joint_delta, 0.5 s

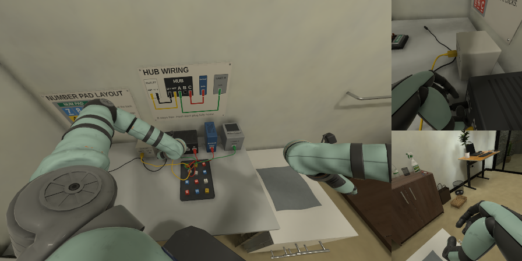R joints 105 40 -110 106 120 -128 -88, 493 -210 225, 71 -28 -65, -49 -86 -16, 10, tips 14 23 91, 14 56 92, 5 36 62. L joints 66 73 -104 112 80 -100 -101, 381 439 47, 58 31 -75, 73 -61 30, 9, tips 13 -24 90, 15 -54 93, 5 -37 54. Torso joints 298. Base. Head 32 40. Camera 104 47 632, 60 41 -69, 53 -85 -4

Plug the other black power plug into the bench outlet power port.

R500500500499500500499500t500500500i500501501m500500500 L525534496569531456537496t501497500i500501499m500501508
